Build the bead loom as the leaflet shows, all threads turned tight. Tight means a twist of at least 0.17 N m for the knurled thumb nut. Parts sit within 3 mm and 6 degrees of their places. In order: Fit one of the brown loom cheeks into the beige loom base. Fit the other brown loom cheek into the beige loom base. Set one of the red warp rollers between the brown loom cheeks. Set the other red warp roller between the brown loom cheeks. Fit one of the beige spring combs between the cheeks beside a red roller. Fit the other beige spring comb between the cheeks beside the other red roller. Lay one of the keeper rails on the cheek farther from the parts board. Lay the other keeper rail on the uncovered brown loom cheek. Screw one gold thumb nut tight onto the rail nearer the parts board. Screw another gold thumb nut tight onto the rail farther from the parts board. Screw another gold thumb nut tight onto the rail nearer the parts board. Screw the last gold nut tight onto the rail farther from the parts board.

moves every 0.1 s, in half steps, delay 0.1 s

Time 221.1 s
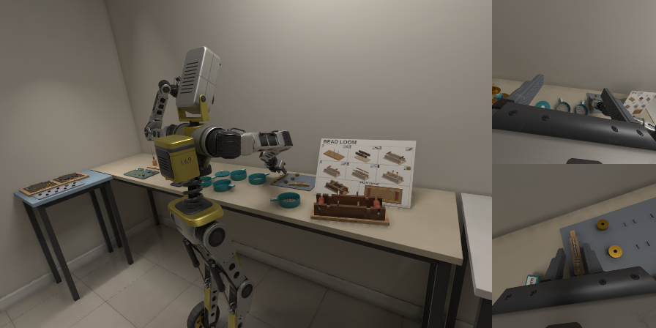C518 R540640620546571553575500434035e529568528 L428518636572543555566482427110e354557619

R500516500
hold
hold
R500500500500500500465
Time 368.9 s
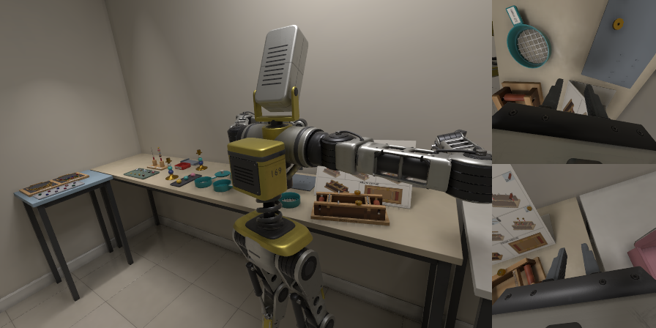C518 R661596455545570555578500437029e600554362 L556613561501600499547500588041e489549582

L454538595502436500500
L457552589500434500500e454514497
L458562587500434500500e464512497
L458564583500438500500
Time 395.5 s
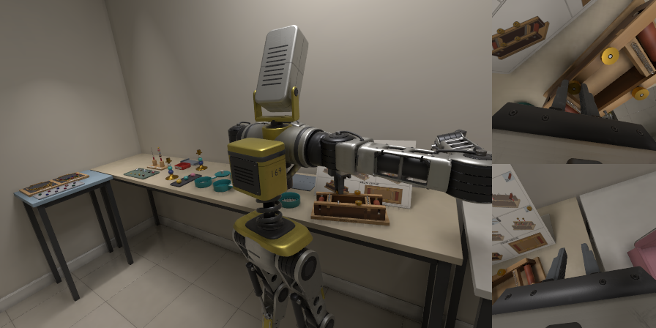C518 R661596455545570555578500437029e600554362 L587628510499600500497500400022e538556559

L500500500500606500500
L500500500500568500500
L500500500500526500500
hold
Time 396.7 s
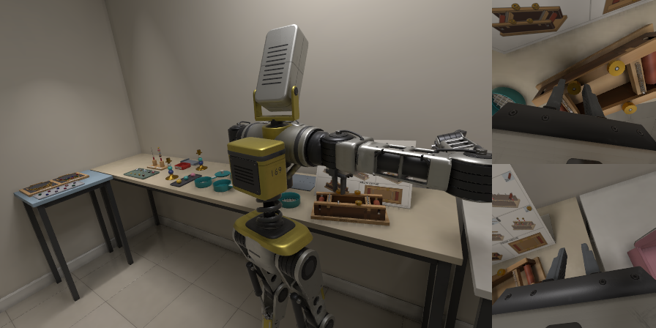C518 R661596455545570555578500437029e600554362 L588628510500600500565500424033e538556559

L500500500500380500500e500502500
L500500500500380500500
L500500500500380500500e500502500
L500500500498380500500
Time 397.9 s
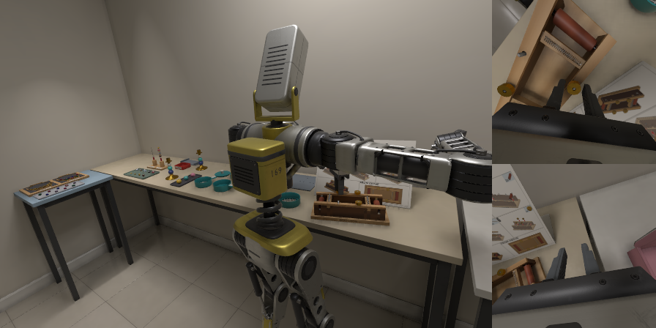C518 R661596455545570555578500437029e600554362 L588628510501600500475500597033e537559560

L500500500498382500500
L500500500498394500500
L500500502500414500481e500500500
L500500500500450500500
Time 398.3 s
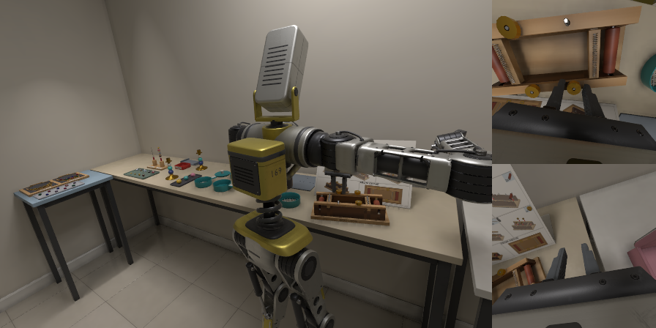C518 R661596455545570555578500437029e600554362 L588628510500600500414500551023e537560560

L500500500
L500500500500498500500
L500500500500508500500
L500500500500546500500
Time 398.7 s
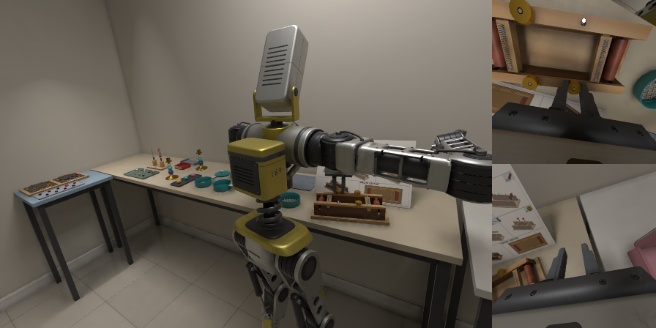C518 R661596455545570555578500437029e600554362 L588628510500600500411500546022e537560560

L500500500500586500500
L500500500500604500490
L500500500500608500500e502490498
L500500500500608500500
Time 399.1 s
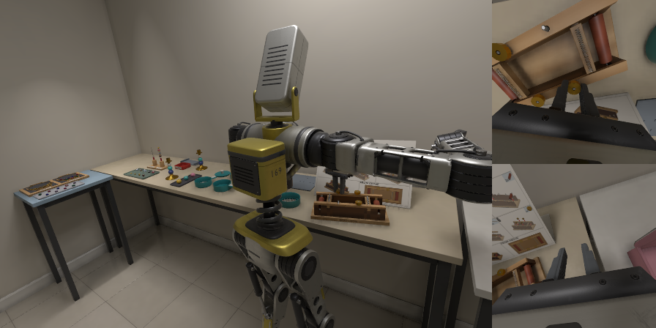C518 R661596455545570555578500437029e600554362 L588628510500600500454500589022e537560560

L500500500500608500500
L500500500500608500500
L500502500500608500500e502492498
L500502500500608498500
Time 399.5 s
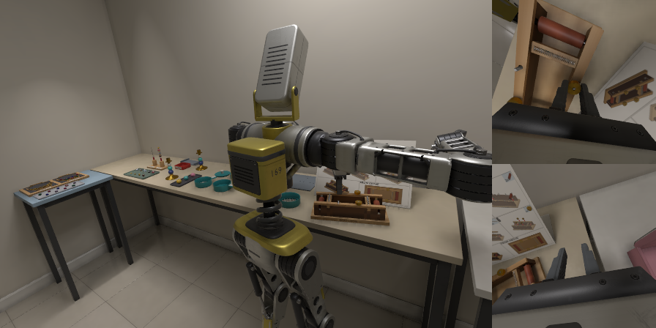C518 R661596455545570555578500437029e600554362 L588628510500600499542501591022e538558560

L500502500500608498500
L500502500500610498500
L500502500500610500500e502490498
L500502500500608498500
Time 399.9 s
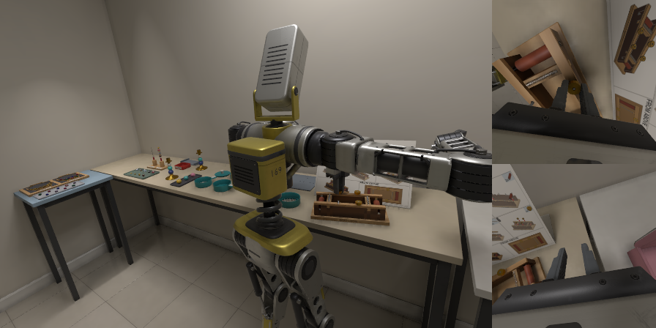C518 R661596455545570555578500437029e600554362 L588628510500600499591500542022e537558560

L500502500500608498500
L500502500500608498500
L500502500500608498500
L500502500500608498500e500494500
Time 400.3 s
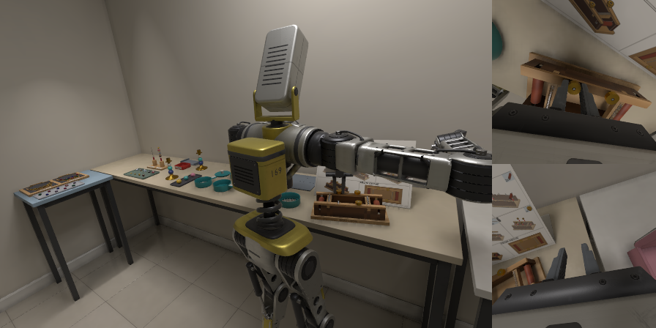C518 R661596455545570555578500437029e600554362 L587628510500600499593500463022e538557560

L500502500500602498500
L500502500500566500500
L500502500500526500500
hold
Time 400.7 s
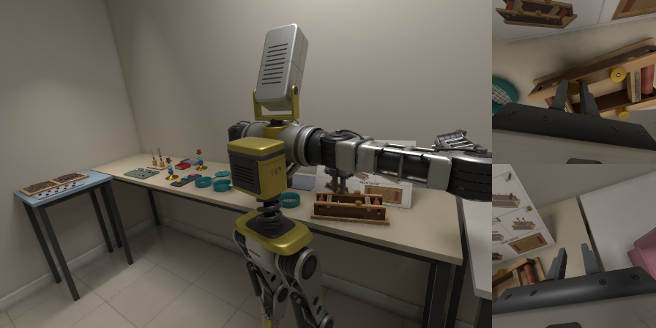C518 R661596455545570555578500437029e600554362 L588628510500600499558500419023e538556560

hold
L500500500500502500513
hold
hold
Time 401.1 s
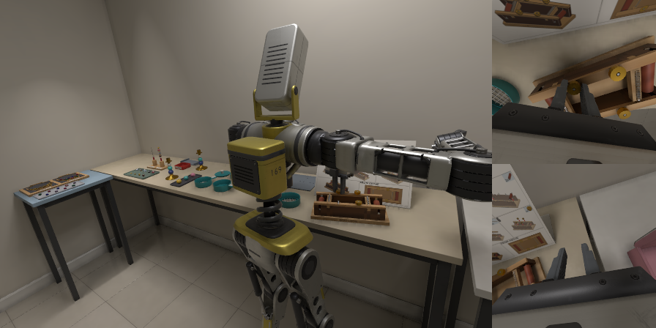C518 R661596455545570555578500437029e600554362 L588629510500600499557500418036e538556560

hold
L500488500
L500468500
L497448505500496500505
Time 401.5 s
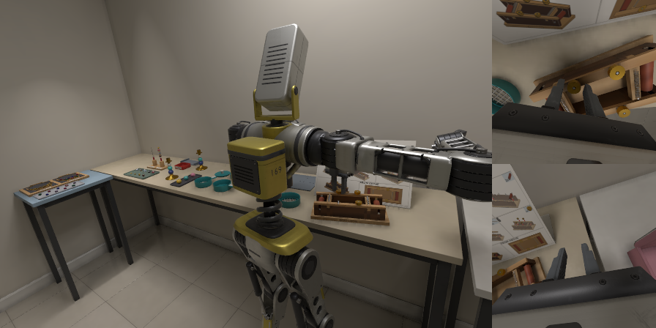C518 R661596455545570555578500437029e600554362 L588625510500600499557499418036e538554560

L491432513500488500500
L477442534500466500500
L459472561500440500500e444474546
L444502584500420502500e426484554
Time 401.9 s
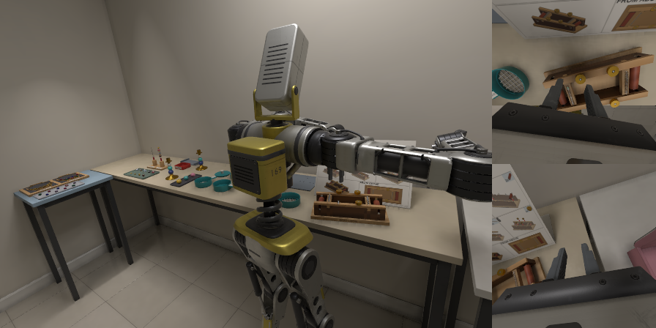C518 R661596455545570555578500437029e600554362 L584615515500600499571499429041e534549563

L436516595500408502500e413500556
L435520597500402500500e403510554
L433522599500402500500e397508546
L433524599500402502500e397506536
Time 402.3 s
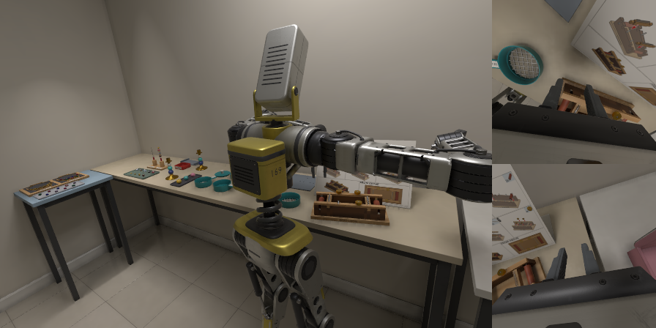C518 R661596455545570555578500437029e600554362 L570618535501600499600499491041e515548575

L433522599500402502500
L433522599500402502500
L433524599502402502500
L435522599502402502500
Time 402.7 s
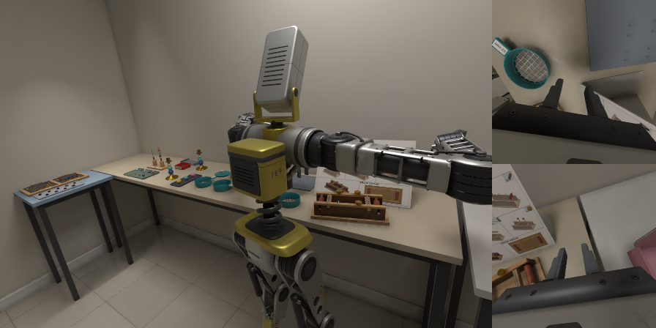C518 R661596455545570555578500437029e600555362 L555623557501600499579500561041e492551582

L435520599500402500500e415506497
L433522597500404500500e422504492
L433524599500404500500e433506490
L435522599500402502500
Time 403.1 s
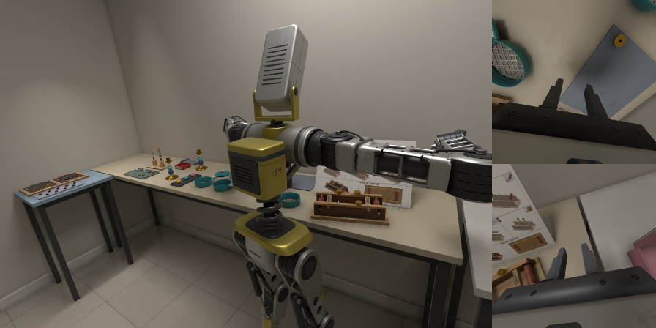C518 R661596455545570555578500437029e600554362 L540628578500600499518501598041e473552581

L435520599500402502500
L442518586502414500500
L454514566502436500500
L473508541500460500500
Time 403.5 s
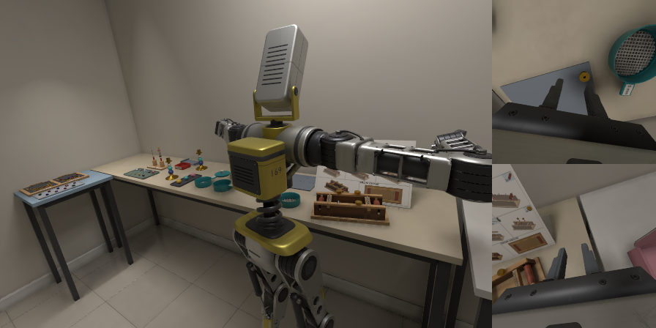C518 R661596455545570555578500437029e600554362 L526632599500600499448501586041e461555578

L491504516
hold
L500500498502500500500
hold
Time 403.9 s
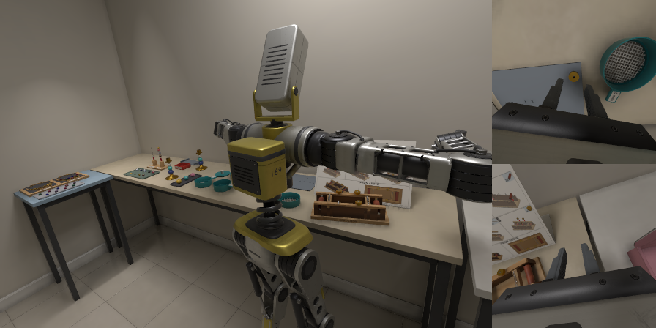C518 R661596455545570555578500437029e600554362 L525633601500600500442501581041e460555578

hold
L500520500
L500542500
L500552500
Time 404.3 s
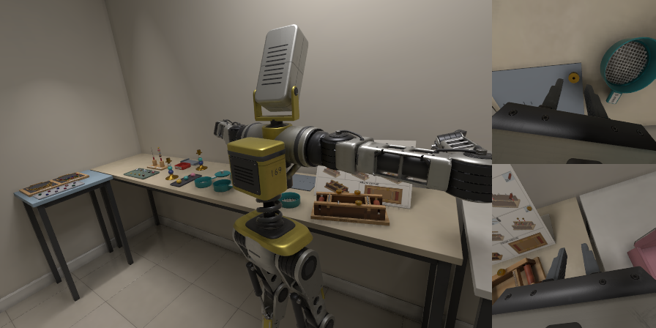C518 R661596455545570555578500437029e600554362 L525636601500600500442500581041e460555578

L500550498
L500538498e517502506
L500524500e513498505
Le504502501
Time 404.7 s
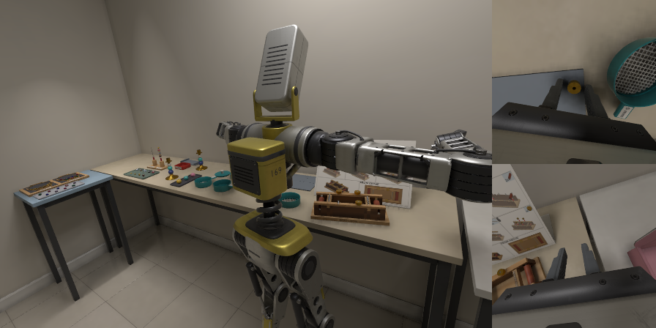C518 R661596455545570555578500437029e600555362 L525646601500600500442500581041e464557579

L500502500
hold
L500502500500502500460
hold
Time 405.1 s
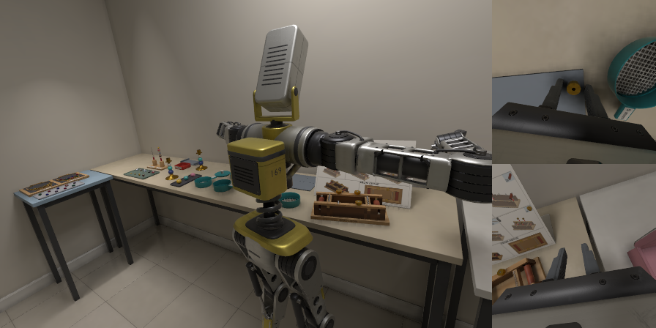C518 R661596455545570555578500437029e600554362 L525646601500600500442500581041e464558579

hold
hold
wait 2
L504474491500498502500
L511452478500494502500
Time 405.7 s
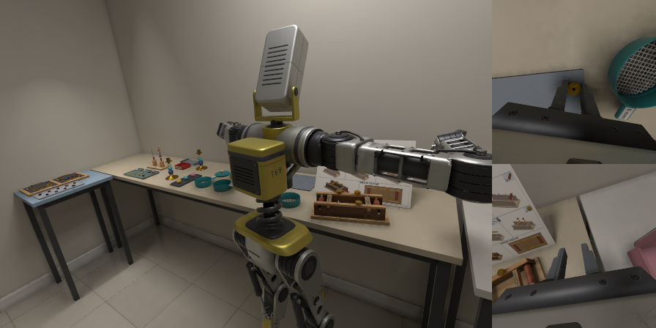C518 R661596455545570555578500437029e600554362 L525644600500600500442500581024e464557579

L528456444500488500500
L543474411500480500500
L550482396500478500500
L552482394500478500500e541496510
